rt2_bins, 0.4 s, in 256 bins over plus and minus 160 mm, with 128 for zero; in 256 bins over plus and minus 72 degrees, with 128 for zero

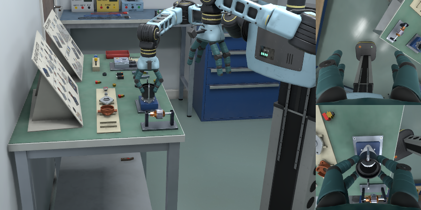R 379 -397 82, 0 1 -100, -85 53 0, 36, tips 19 -26 130, 19 26 131, -19 25 130, -19 -25 130. L 408 -51 272, 0 0 -100, 0 -100 0, 112, tips 19 66 131, 19 -66 131, -19 -66 131, -19 66 131. Base. Camera 1297 790 657, -58 -71 -40, -78 63 2

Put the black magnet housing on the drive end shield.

0 128 128 121 128 128 128 208 128 128 128 128 128 128 128 128 128 128 128 129 128 128 128 128 128 128 0 128 128 128 128 128 128 128 128 128 128 128 128 128 128 128
